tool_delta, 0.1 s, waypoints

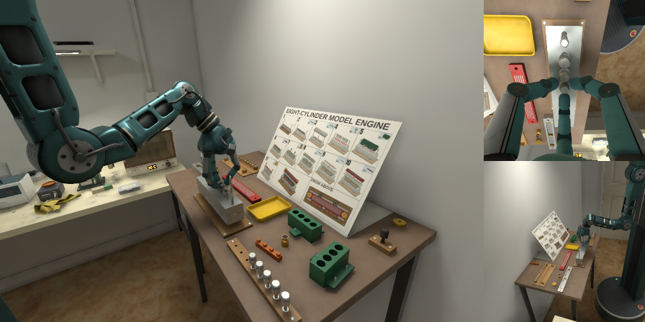R -83 277 561, -2 100 2, -100 -2 1, 20, tips 0 -18 152, 16 9 152, -16 9 153. Base. Camera 395, -3 37 93, 100 7 0

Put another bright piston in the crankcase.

R500500472500500500499t500500500i499499500m501499500 B500500500
